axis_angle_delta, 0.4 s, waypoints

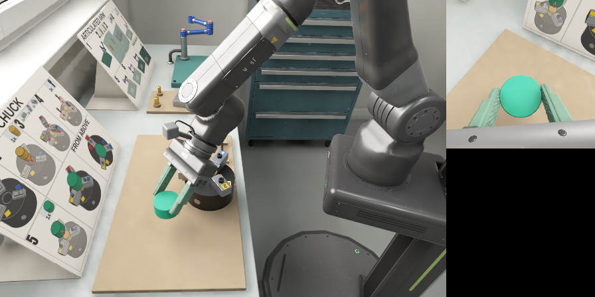R 504 302 104, 33 55 -77, 86 -52 0, 55. Base. Camera 275 678 602, 22 -74 -64, -95 -31 4

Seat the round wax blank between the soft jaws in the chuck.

position: -3.7 -9.6 4.6; rotation: 0.00 0.00 -1.00 7.5; gripper: 4.6
base: 0.0 0.0 0.0
